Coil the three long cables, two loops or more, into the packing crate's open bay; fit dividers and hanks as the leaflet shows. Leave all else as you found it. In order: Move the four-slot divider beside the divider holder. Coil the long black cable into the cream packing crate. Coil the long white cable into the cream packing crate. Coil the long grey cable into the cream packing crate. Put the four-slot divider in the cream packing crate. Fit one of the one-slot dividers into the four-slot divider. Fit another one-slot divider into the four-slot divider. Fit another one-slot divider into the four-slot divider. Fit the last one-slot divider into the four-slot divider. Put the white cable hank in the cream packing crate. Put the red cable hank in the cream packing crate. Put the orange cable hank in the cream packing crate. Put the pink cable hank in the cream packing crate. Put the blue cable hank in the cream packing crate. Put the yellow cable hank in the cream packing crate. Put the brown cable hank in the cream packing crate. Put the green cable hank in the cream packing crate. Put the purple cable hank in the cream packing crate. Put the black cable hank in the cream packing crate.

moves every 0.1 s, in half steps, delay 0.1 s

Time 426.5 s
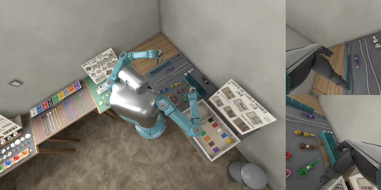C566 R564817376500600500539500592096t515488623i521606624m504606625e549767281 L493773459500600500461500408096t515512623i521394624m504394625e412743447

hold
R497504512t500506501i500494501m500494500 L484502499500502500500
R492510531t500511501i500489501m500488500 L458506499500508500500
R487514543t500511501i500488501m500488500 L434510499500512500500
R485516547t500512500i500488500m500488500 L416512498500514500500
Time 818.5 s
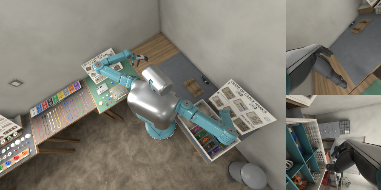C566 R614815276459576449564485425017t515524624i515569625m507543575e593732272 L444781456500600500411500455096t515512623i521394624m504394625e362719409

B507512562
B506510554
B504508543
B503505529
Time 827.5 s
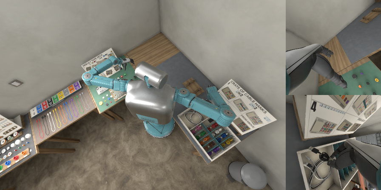C566 R596815340458591493578532446002t515535624i516560625m507545563e592727294 L412781451500600500424500435096t515512623i521394624m504394625e344719385

R532520387479548491500e474486476
R531534399481544491500e489500489
R523558434487528493500e511516507
R512576467
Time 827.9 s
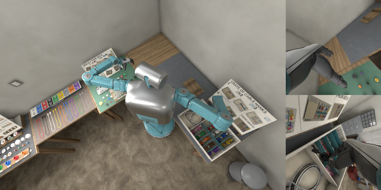C566 R603820317461592494555518419002t515535624i516560625m507545563e587723288 L412781451500600500424500435096t515512623i521394624m504394625e344719385

R505582490
R502576498
R500560502
R500542502
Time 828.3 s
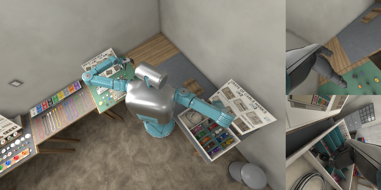C566 R604836312462592493552515416002t515535624i516560625m507545563e594730295 L412781451500600500424500435096t515512623i521394624m504394625e344719385

R500522500
hold
R500500500
hold
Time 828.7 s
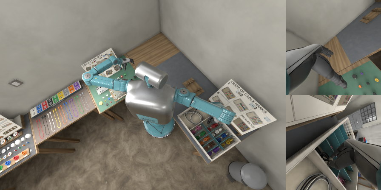C566 R604842312463592493552515416002t515535624i516560625m507545563e597732300 L412781451500600500424500435096t515512623i521394624m504394625e344719385

hold
Rt502510496i501491497
hold
R498500502
hold
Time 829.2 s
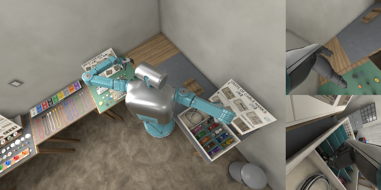C566 R604842312463593493552515416002t516536624i516560625m507545563e597732300 L412781451500600500424500435096t515512623i521394624m504394625e344719385

hold
hold
Rt500505499i500495499
Rt500500501i500499500
Rt500499500i500501500
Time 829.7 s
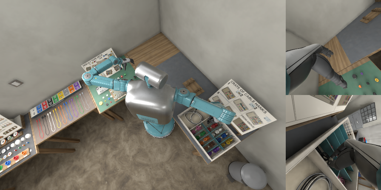C566 R604842312463593493552515416002t516535624i516560625m507545563e597732300 L412781451500600500424500435096t515512623i521394624m504394625e344719385

Rt500499500i500502500
Rt500498499i500502500
Rt500497500i500503500
R502494502502502500500t500491500i500507500m500499504
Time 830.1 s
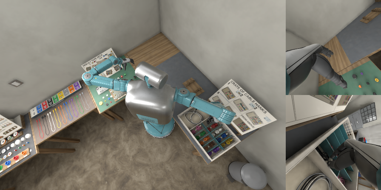C566 R604842312463593493552515416005t516533624i516562625m507545563e597732300 L412781451500600500424500435096t515512623i521394624m504394625e344719385

R506484504502506498500t500489500
R511464507504514494500t499489500m500498507
R513444509505522492500t499490500i499502500m500499507
R502424496507530489500m499500506
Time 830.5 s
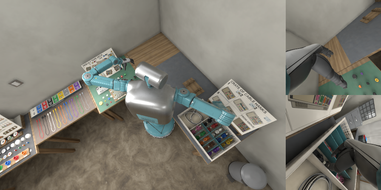C566 R606837314465594498546516413016t515524624i516569625m507543569e595730297 L412781451500600500424500435096t515512623i521394624m504394625e344719385

R484412477507536487500t500500501m500500502
R464418450509538485500t500504501m500501502e408450425
R449434432509538485500
R442450424509538487500t500503500e400432451
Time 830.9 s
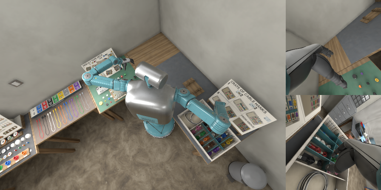C566 R602820307476596512524518405019t515522625i515570625m507543573e581721283 L412781451500600500424500435096t515512623i521394624m504394625e344719385

R442458426507536487500e425402491
R449462432507532489500e467372545
R456466441505528492500e506368586
R460470447505526492500e527392600
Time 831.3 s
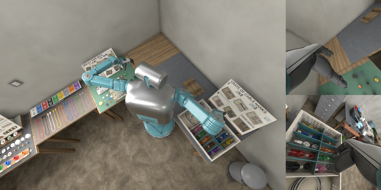C566 R591811292489597522502522403017t515524625i515570625m507543574e565701281 L412781451500600500424500435096t515512623i521394624m504394625e344719385

R458470445507526489500e527418598
R451464435507530487500e523440589
R453464439507528489500e519462567
R467472454505522492500e513480541
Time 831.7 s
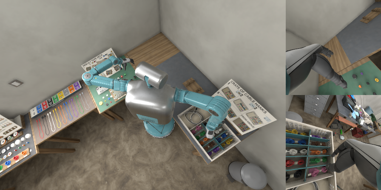C566 R582804280502596527484527405017t515524625i515570625m507543574e570683301 L412781451500600500424500435096t515512623i521394624m504394625e344719385

R482486473502512496500e507494520
R493496490
R498500498500502500500
hold
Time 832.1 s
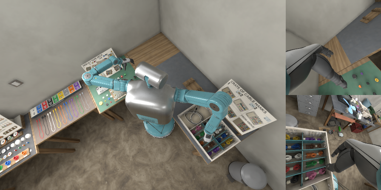C566 R579801275507596529477529407017t515524625i515570625m507543574e572680307 L412781451500600500424500435096t515512623i521394624m504394625e344719385

hold
hold
hold
hold
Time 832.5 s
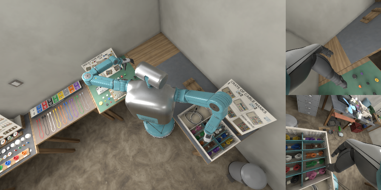C566 R579801275507596529477530407017t515524625i515570625m507543574e572680306 L412781451500600500424500435096t515512623i521394624m504394625e344719385

hold
hold
hold
hold
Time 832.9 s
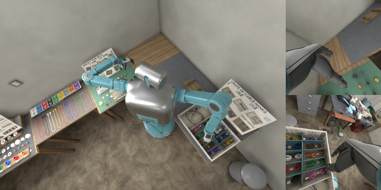C566 R579801275507596529477530407017t515524625i515570625m507543574e572680306 L412781451500600500424500435096t515512623i521394624m504394625e344719385

done
